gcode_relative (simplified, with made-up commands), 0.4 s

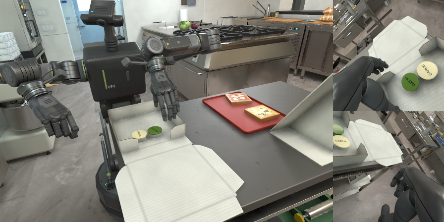R 571 -223 940, 7 1 -100, 80 60 6, 27, tips 16 18 106, 16 76 107, 6 44 74, -10 40 66, -22 39 60. L 531 89 941, 0 0 -100, -100 -1 0, 96, tips 15 11 123, 21 -105 124, 3 -105 125, -12 -104 122, -28 -103 103. Base. Camera 1168 -99 1279, -85 28 -46, 34 94 -6

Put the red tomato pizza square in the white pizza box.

T1 G91 G1 X0.3 Y1.1 Z0.1 A0.0 B0.0 C0.0 S27.6
T2 G91 G1 X-22.7 Y89.9 Z0.8 A-0.2 B-0.1 C-3.7 S96.0
T2 M100 (ring) 0.0 -1.2 0.0
